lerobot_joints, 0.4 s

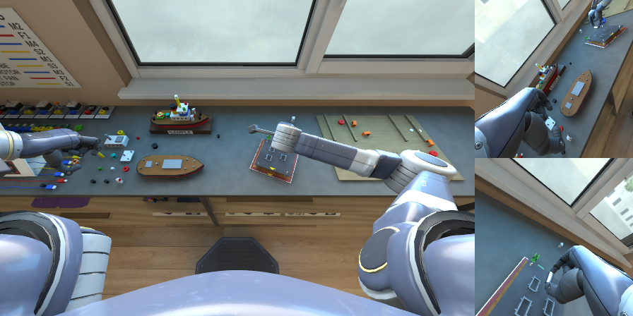R joints 42 67 -99 104 20 -84 88, 525 -166 94, 13 -5 -99, 93 -34 14, 10, tips 15 30 124, 16 64 125, 6 45 63, -10 43 56, -22 42 51. L joints 102 64 -59 106 92 -94 -31, 344 420 232, 0 -1 -100, -88 48 0, 21, tips 17 -22 107, 17 -72 108, 6 -43 74, -10 -40 66, -21 -39 60. Torso joints 563. Base. Head 0 57. Camera 102 1 630, 54 0 -84, 0 -100 0
{"right_j1.pos": 42.1, "right_j2.pos": 67.0, "right_j3.pos": -99.2, "right_j4.pos": 104.3, "right_j5.pos": 20.1, "right_j6.pos": -84.4, "right_j7.pos": 88.1, "right_grip.pos": 10, "right_thumb_x.pos": 15.2, "right_thumb_y.pos": 30.2, "right_thumb_z.pos": 123.8, "right_index_x.pos": 15.9, "right_index_y.pos": 64.4, "right_index_z.pos": 124.9, "right_middle_x.pos": 6.4, "right_middle_y.pos": 45.2, "right_middle_z.pos": 62.6, "right_ring_x.pos": -10.2, "right_ring_y.pos": 43.4, "right_ring_z.pos": 55.7, "right_little_x.pos": -22.1, "right_little_y.pos": 41.7, "right_little_z.pos": 50.6, "left_j1.pos": 102.1, "left_j2.pos": 64.2, "left_j3.pos": -58.8, "left_j4.pos": 106.3, "left_j5.pos": 91.8, "left_j6.pos": -93.8, "left_j7.pos": -30.7, "left_grip.pos": 21, "left_thumb_x.pos": 17.0, "left_thumb_y.pos": -22.2, "left_thumb_z.pos": 106.6, "left_index_x.pos": 16.7, "left_index_y.pos": -72.0, "left_index_z.pos": 107.5, "left_middle_x.pos": 6.1, "left_middle_y.pos": -43.4, "left_middle_z.pos": 74.2, "left_ring_x.pos": -9.7, "left_ring_y.pos": -40.2, "left_ring_z.pos": 66.3, "left_little_x.pos": -21.4, "left_little_y.pos": -39.1, "left_little_z.pos": 59.7, "t1.pos": 562.6, "forward.pos": 0.0, "left.pos": 0.0, "turn_left.pos": 0.0, "pan.pos": 0.0, "tilt.pos": 57.3}

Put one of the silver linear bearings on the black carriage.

{"right_j1.pos": 38.4, "right_j2.pos": 63.1, "right_j3.pos": -101.9, "right_j4.pos": 100.3, "right_j5.pos": 14.8, "right_j6.pos": -85.0, "right_j7.pos": 93.4, "right_grip.pos": 0, "right_thumb_x.pos": 16.2, "right_thumb_y.pos": 41.0, "right_thumb_z.pos": 121.0, "right_index_x.pos": 17.4, "right_index_y.pos": 54.1, "right_index_z.pos": 122.1, "right_middle_x.pos": 6.5, "right_middle_y.pos": 44.4, "right_middle_z.pos": 63.1, "right_ring_x.pos": -10.3, "right_ring_y.pos": 43.6, "right_ring_z.pos": 55.6, "right_little_x.pos": -21.8, "right_little_y.pos": 41.7, "right_little_z.pos": 50.6, "left_j1.pos": 102.2, "left_j2.pos": 64.1, "left_j3.pos": -58.9, "left_j4.pos": 106.2, "left_j5.pos": 91.8, "left_j6.pos": -93.8, "left_j7.pos": -30.8, "left_grip.pos": 22, "left_thumb_x.pos": 17.3, "left_thumb_y.pos": -22.5, "left_thumb_z.pos": 106.7, "left_index_x.pos": 16.7, "left_index_y.pos": -72.1, "left_index_z.pos": 107.6, "left_middle_x.pos": 6.1, "left_middle_y.pos": -43.2, "left_middle_z.pos": 74.7, "left_ring_x.pos": -9.8, "left_ring_y.pos": -40.5, "left_ring_z.pos": 66.7, "left_little_x.pos": -21.1, "left_little_y.pos": -38.4, "left_little_z.pos": 58.9, "t1.pos": 563.2, "forward.pos": 0.0, "left.pos": 0.0, "turn_left.pos": 0.0, "pan.pos": 0.0, "tilt.pos": 57.3}
